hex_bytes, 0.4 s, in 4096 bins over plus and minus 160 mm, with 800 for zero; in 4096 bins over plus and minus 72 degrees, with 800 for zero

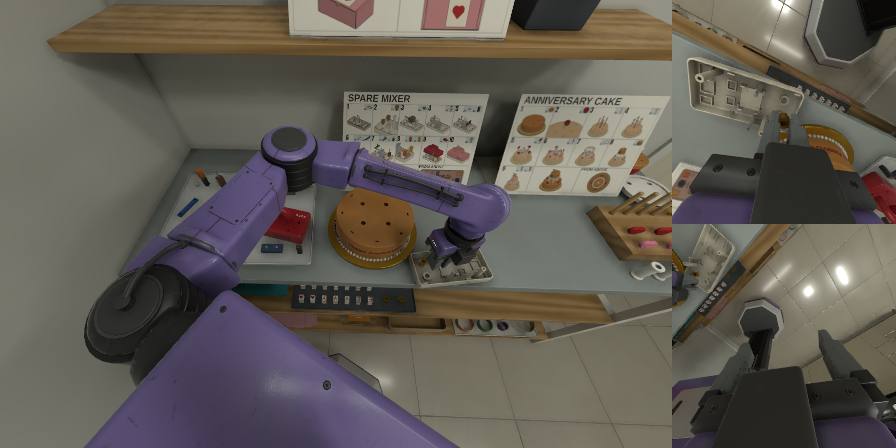R 424 250 13, 0 100 0, 86 0 -52, 94. L 244 528 256, 0 100 0, -97 0 -23, 16. Base. Head 31 55. Camera 624, 0 82 57, 100 0 0

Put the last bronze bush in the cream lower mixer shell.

8008008008008008000007E780B8BC800800800FF8800800800800800
